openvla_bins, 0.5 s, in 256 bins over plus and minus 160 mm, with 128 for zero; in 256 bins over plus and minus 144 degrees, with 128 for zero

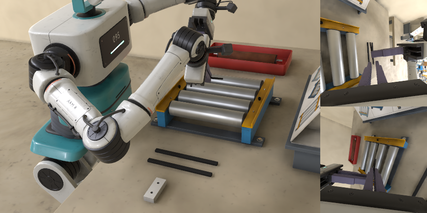R 138 -89 1196, 28 25 93, -17 96 -21, 5. L 110 -118 1220, -17 96 -20, -28 -24 -93, 16. Base. Camera 755, -8 -86 -51

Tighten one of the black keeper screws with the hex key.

128 128 128 128 128 128 1 124 152 123 128 128 128 31 128 128 128
